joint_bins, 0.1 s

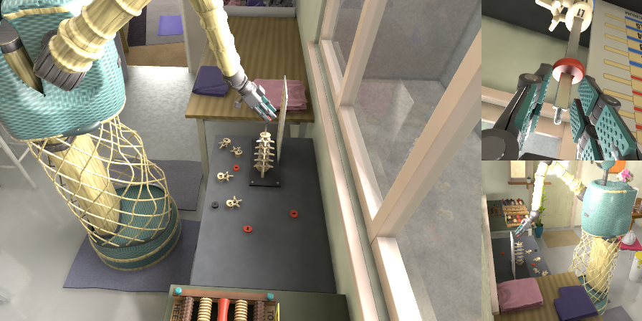R joints 133 12 12 118 42 34 -37, 777 -223 369, 62 -16 -77, 25 97 0, 32. Torso joints 813. Base. Camera 462 -1223 1171, 13 68 -72, 98 -19 0

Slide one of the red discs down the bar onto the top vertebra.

121 130 129 126 122 132 131 62 128 128 128 128
